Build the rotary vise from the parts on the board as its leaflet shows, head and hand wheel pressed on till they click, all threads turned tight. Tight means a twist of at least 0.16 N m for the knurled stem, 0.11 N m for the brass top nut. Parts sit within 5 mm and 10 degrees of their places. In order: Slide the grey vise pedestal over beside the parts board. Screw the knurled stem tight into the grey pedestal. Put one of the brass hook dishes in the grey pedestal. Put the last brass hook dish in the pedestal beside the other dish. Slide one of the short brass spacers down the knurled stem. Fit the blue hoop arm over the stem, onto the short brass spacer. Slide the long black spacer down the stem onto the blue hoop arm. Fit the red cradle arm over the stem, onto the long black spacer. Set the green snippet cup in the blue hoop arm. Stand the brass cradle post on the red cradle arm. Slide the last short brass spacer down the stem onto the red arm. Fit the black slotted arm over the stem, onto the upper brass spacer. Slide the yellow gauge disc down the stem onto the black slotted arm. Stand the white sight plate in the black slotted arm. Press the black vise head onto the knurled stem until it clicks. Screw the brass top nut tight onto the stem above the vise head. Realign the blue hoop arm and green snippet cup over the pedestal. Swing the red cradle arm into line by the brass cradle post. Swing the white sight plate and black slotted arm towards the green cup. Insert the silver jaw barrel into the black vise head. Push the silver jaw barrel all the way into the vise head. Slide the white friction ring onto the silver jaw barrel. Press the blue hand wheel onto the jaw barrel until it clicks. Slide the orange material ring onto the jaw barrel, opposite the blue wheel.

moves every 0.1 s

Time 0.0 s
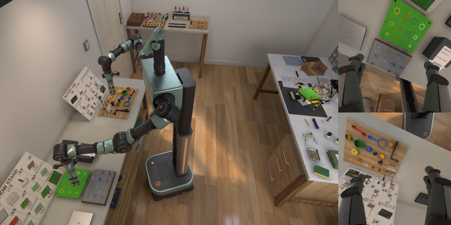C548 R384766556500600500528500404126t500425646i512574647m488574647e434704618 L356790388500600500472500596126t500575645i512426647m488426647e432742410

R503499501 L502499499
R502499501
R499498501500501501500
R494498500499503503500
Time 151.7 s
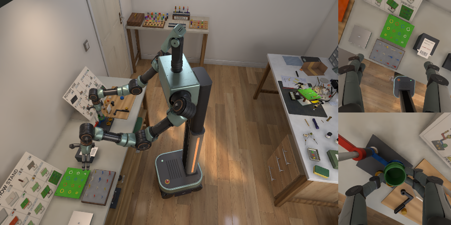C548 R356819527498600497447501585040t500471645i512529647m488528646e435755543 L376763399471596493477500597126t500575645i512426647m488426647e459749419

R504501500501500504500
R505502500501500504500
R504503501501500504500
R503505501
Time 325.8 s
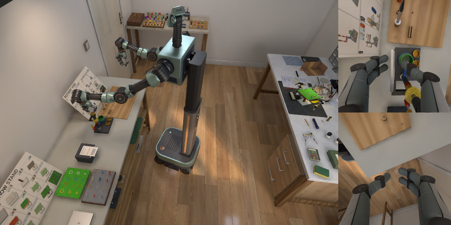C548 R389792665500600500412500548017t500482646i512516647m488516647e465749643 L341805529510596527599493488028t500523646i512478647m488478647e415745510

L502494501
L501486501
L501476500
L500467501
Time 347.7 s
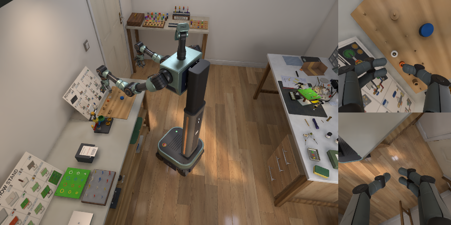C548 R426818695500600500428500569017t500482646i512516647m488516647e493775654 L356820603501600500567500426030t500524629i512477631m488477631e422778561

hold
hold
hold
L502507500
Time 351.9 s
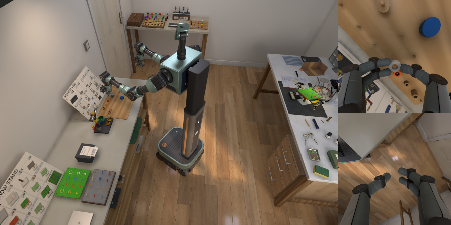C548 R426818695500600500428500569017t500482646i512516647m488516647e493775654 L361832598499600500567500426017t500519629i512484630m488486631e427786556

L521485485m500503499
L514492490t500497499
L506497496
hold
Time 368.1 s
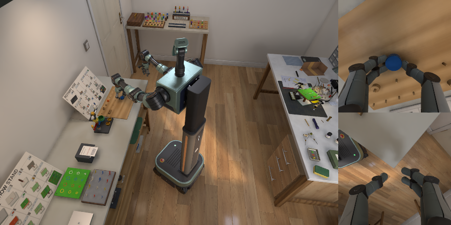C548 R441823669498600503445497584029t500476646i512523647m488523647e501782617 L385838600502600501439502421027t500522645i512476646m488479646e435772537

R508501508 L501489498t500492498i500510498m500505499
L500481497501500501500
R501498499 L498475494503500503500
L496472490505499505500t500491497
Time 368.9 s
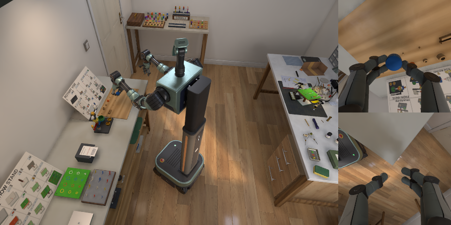C548 R442824671498600503446497584029t500476646i512523647m488523647e503782618 L379816592483597520439505421027t500522645i512476647m488479646e443786531

L484463473515499516500
L482460470517499519500
L480458467519499521500
L478457466520499522500
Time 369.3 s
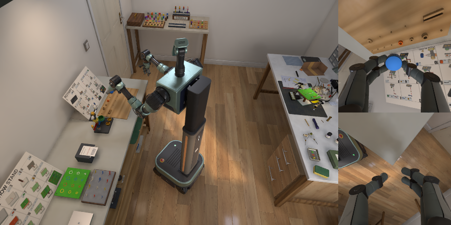C548 R442824671498600503446497584029t500476646i512523647m488523647e503782618 L370798579457579543438509422027t500522645i512476647m488479646e447797518

L477456465520499523500
L478457466518499521500
L480461469516499518500
L482467474513500515500
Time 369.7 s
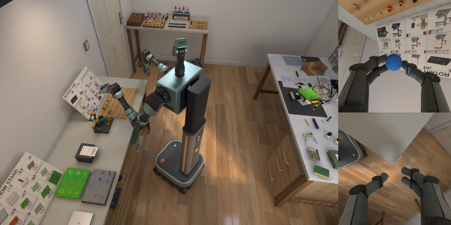C548 R442823671498600503446496584029t500476646i512523647m488523647e503782618 L360781566437550559436510424027t500522645i512476647m488479646e441804494

L487475481509500511500
L492482487507500507500t500491497i500509497m500505498
L497491493504500504500
hold
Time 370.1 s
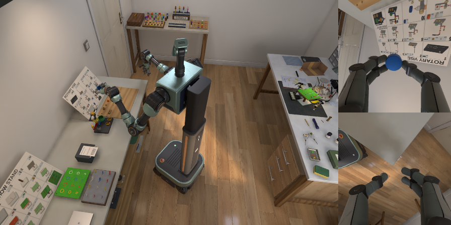C548 R442823671498600503446496584029t500476646i512523647m488523647e503782618 L356774561433539563435511425028t500522645i512476647m488479646e437802480

Lm500505499
hold
hold
hold
hold
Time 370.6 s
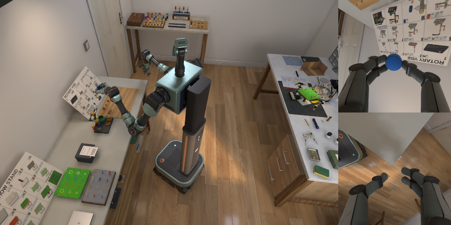C548 R442823671498600503446496584029t500476646i512523647m488523647e503782618 L356774561433539563435511425028t500522645i512476647m488479646e437802480

L500500500
hold
hold
hold
B501501503
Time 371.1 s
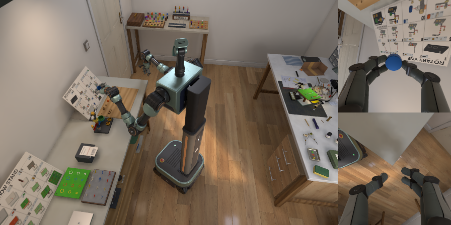C548 R442824671498600503446496584029t500476646i512523647m488523647e503782618 L356775562433539563435511425028t500522645i512476647m488479646e437802480

B502505514
B505510528
B507515542
L498500496 B509519554
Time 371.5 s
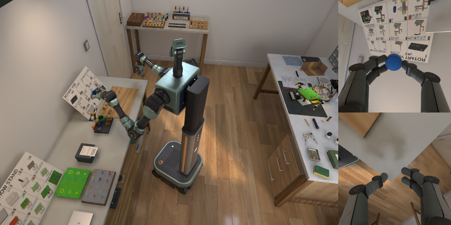C548 R423824660497600502438497579029t500476646i512523647m488523647e491782615 L348774543427539556443510419028t500522645i512476647m488479646e436802471

B510523563
B511525568
B512526573
B511525572
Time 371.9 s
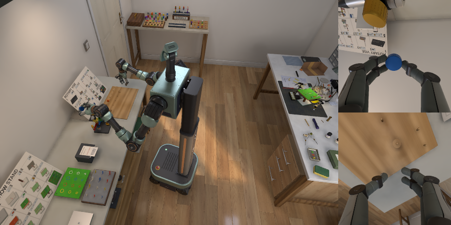C548 R384824628497600502423497564029t500476646i512523647m488523647e462782600 L336774498417539540461510409028t500522645i512476647m488479646e437802448

B511524569
B510522562
B508519553
B506515541
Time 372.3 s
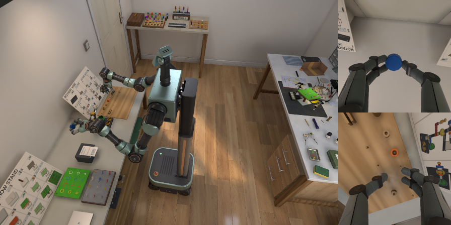C548 R358824596497600502413497549029t500476646i512523647m488523647e439782581 L334775460411539525478511403028t500522645i512476647m488479646e443802427

B505509528
B502504513
hold
hold
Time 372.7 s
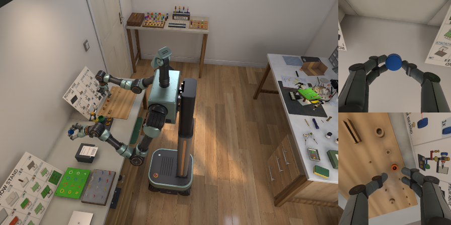C548 R354824590497600502411496546029t500476646i512523647m488523647e433782575 L334774452411539522481511402028t500522645i512476647m488479646e445802422

hold
hold
hold
hold
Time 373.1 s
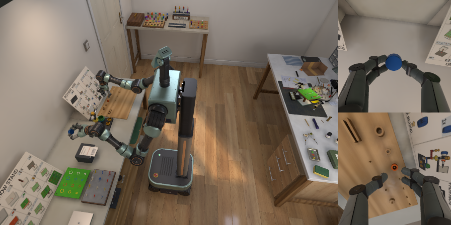C548 R354824590497600502411496546029t500476646i512523647m488523647e433782575 L334775452411539521481511402028t500522645i512476647m488479646e445802422

hold
hold
R502506501
R501513502
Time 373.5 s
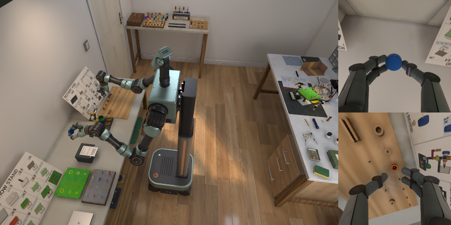C548 R354826590497600501411497546029t500476646i512523647m488523647e433782575 L334774453411539521481510402028t500522645i512476647m488479646e445802422

R501515502
R501513502500501500500
R502508501
hold
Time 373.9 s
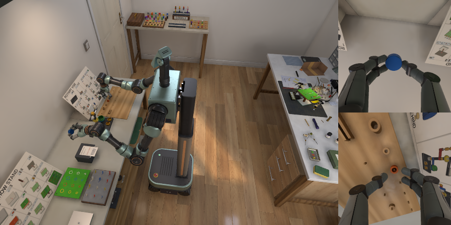C548 R354830591497600502412497547029t500476646i512523647m488523647e434783575 L334774453411539521481510402028t500522645i512476647m488479646e445802422

hold
R502507499500499501500
R502515497
R501516498
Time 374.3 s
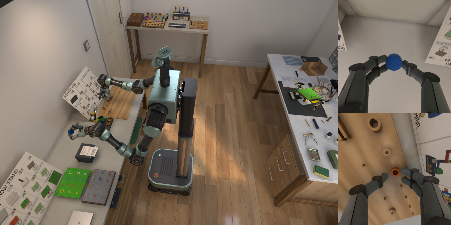C548 R355835590496600501411496546029t500476646i512523647m488523647e435784575 L334774453411539521481510402028t500522645i512476647m488479646e445802422

R501514499 L501499500
R501508500
hold
hold
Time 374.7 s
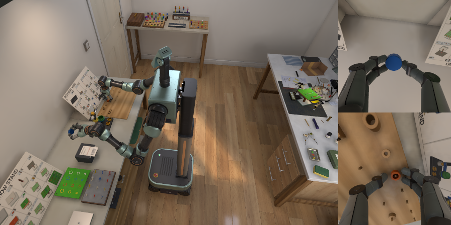C548 R354838590496600501411496546029t500476646i512523647m488523647e435784574 L334774453411539521481510402028t500522645i512476647m488479646e445802422

Rt500505500i500495500m500495500 L502501502505502498500
Rt500512500i500488500m500488500 L504504505510504495500
Rt500504499i500497499m500497499 L506507508516507491500
Rt500508497i500493498m500493498 L507510512521509487500
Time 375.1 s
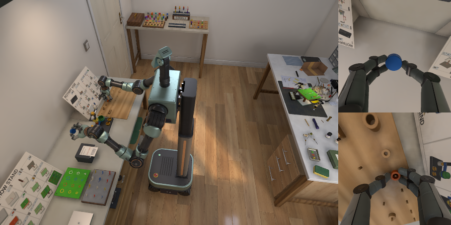C548 R354838590496600501411496546016t500483645i512516647m488516647e435784574 L336777456417543535476530408028t500522645i512476647m488479646e445801416

Rt500511496i500491497m500491497 L507512513525511484500i500510497m500507498
L507512513527512482500t500489497i500511497m500508498
Rt500509497 L508511513527512480500t500488496i500512497m500509497
R502497500m500492497 L508511513526512479500t500487495i500513496
